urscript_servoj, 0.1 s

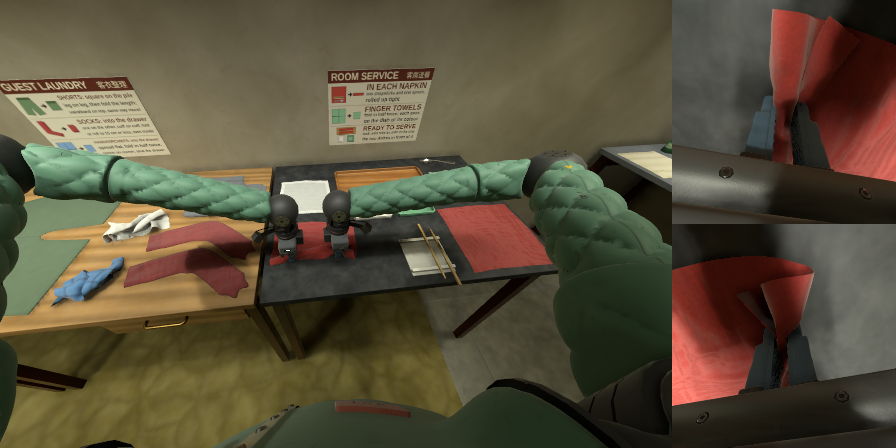R joints 80 39 -102 121 74 -79 -4, 594 -73 816, -1 0 -100, -100 1 1, 8. L joints 94 36 -118 121 78 -67 -3, 597 80 815, 0 0 -100, 100 -1 0, 16. Torso joints 672. Base. Head -7 46. Camera 144 -10 1432, 68 -8 -72, -12 -99 0
servoj([1.3982, 0.6801, -1.7814, 2.1163, 1.2829, -1.3757, -0.0775]) # right
rq_move(236) # right
servoj([1.6369, 0.6253, -2.0587, 2.1194, 1.3602, -1.1623, -0.0492]) # left
rq_move(219) # left
set_torso([0.672])
set_base([0.000, 0.000, 0.0000])
set_head([-0.1217, 0.7997])

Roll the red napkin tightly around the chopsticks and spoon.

servoj([1.3968, 0.6780, -1.7751, 2.1040, 1.3150, -1.3771, -0.0943]) # right
rq_move(238) # right
servoj([1.6343, 0.6264, -2.0524, 2.1095, 1.3961, -1.1617, -0.0818]) # left
rq_move(226) # left
set_base([0.000, 0.000, 0.0002])
set_head([-0.1229, 0.7996])
